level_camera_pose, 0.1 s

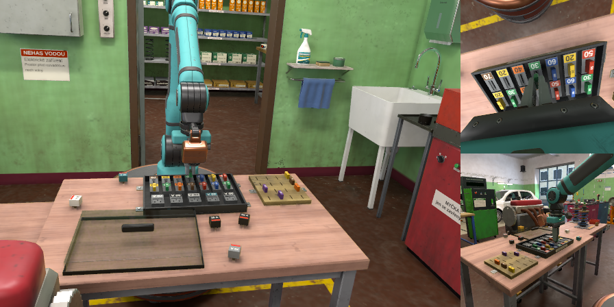R -89 475 1073, 0 100 0, 98 0 21, 7. Camera 532, 2 36 93, 100 -7 0
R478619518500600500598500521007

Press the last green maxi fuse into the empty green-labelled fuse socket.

R478619518500600501598500521000
